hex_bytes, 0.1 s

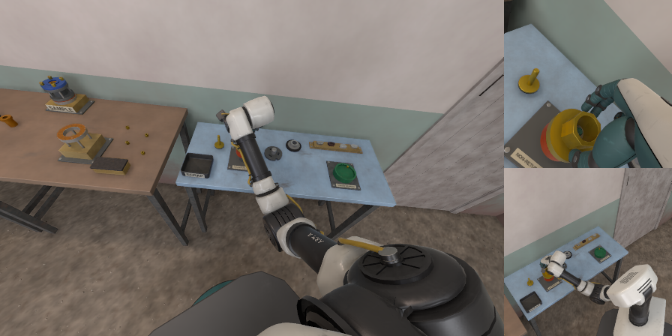R 16 523 540, -1 100 0, -11 0 99, 52, tips 15 14 124, 24 81 126, 6 80 126, -10 40 65, -21 40 59. Base. Head -30 45. Camera 656, 6 80 60, 100 -8 0

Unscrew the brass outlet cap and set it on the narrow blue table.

7FC7F98087FC80298C74F800800800800800800800800800800800800800800800800800800800800
